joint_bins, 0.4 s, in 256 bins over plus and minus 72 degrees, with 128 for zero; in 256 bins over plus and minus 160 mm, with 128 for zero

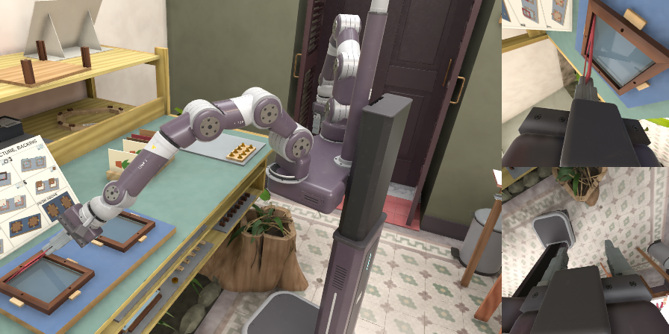R joints 52 0 34 121 0 25 -52, 224 -401 172, 1 -1 -100, -1 -100 1, 71. L joints 63 45 38 51 -56 -12 -69, 393 765 143, 50 61 -61, -69 -15 -71, 2. Torso joints 789. Base. Camera -408 1107 786, 49 -74 -46, -82 -57 6

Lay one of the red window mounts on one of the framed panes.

128 128 128 128 128 128 128 193 128 127 129 127 129 128 127 80 128 128 128 128
